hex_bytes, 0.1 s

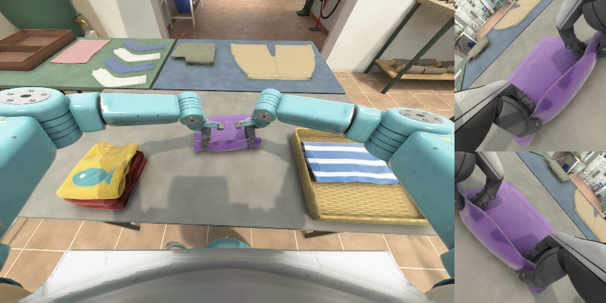R 92 495 380, 4 96 -28, -13 29 95, 15, tips 15 32 124, 21 61 125, 4 63 125. L -85 494 371, -1 96 -27, -4 -27 -96, 18, tips 15 -30 124, 21 -63 126, 5 -63 125. Base. Head 0 56. Camera 1330, 0 83 56, 100 0 0

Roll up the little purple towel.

8077F98038B880B7FBDB18008008008008008007FF80F8128018077FB74B816808D5E800800800800800800800800800800800800800800
